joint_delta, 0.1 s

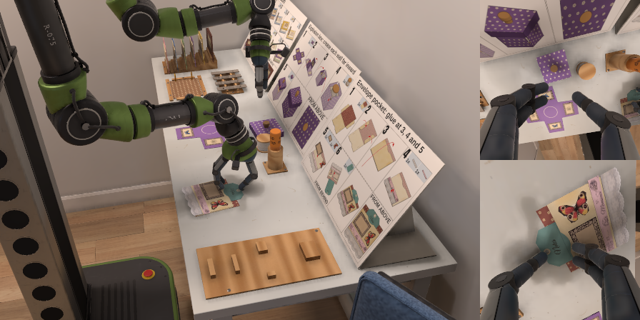R joints -21 -3 84 -18 -59 -139, 436 -102 802, -20 5 -98, -95 24 20, 37, tips 0 -28 145, 12 26 147, -12 26 146. L joints 0 21 75 40 -106 80, 580 154 946, 1 0 -100, -31 -95 0, 36, tips 0 27 145, 12 -26 146, -12 -26 147. Torso joints 761. Base. Camera 260 -1128 1609, 16 80 -57, 98 -21 -3

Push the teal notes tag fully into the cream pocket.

R503507507506484490499t500501501i500500500m500500500 L500500500500500500501t500501500i500500500m500500500 B500500500
